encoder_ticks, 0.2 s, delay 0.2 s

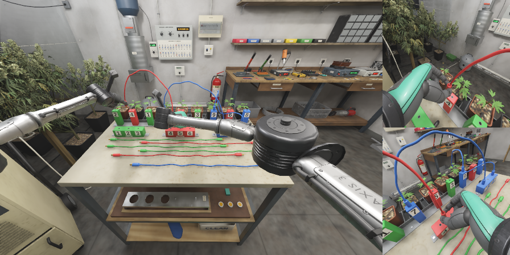R joints 94 -3 -99 59 -145 74 -30, 695 85 100, 60 38 -70, 52 -86 -1, 2, tips 15 35 125, 16 58 126, 7 45 62, -10 43 56, -22 42 51. L joints 94 42 -89 57 45 -42 110, 793 363 157, 64 -32 -70, -51 -86 -8, 2, tips 15 -35 124, 16 -59 125, 6 -45 63, -10 -43 56, -22 -42 51. Torso joints 242. Base. Head 0 28. Camera 148 -1 451, 81 0 -58, 0 -100 0
3115,2013,927,2715,397,2893,1706,2,15,35,125,16,58,126,7,45,62,-10,43,56,-22,42,51,3118,2531,1037,2699,2556,1572,3297,2,15,-35,124,16,-59,125,6,-45,63,-10,-43,56,-22,-42,51,242,0,0,2048,2047,2369

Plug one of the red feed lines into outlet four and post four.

3081,1942,929,2620,355,2877,1701,0,16,49,120,19,44,121,7,45,62,-10,43,56,-21,42,51,3102,2498,1053,2662,2601,1578,3292,0,16,-45,120,18,-49,122,6,-45,63,-10,-43,55,-22,-42,51,242,0,0,2048,2047,2369
